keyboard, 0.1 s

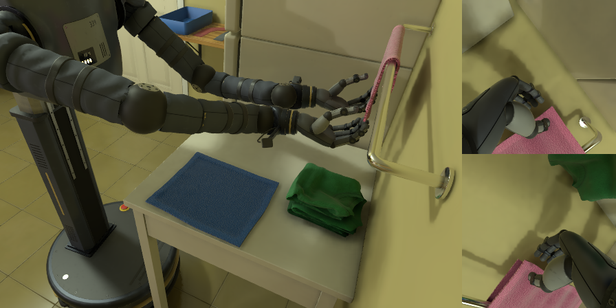R 294 362 607, 70 -68 -22, 65 73 -20, 30, tips 15 24 124, 21 70 125, 4 70 126, -13 70 122, -27 72 109. L 378 362 788, 72 -68 -14, -67 -73 13, 30, tips 15 -24 124, 21 -70 126, 4 -70 126, -13 -71 122, -28 -72 110. Base. Camera 1422, 2 61 79, 100 -4 0

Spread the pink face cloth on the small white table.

R> d3 r5 s1 x1 L> d3 r5
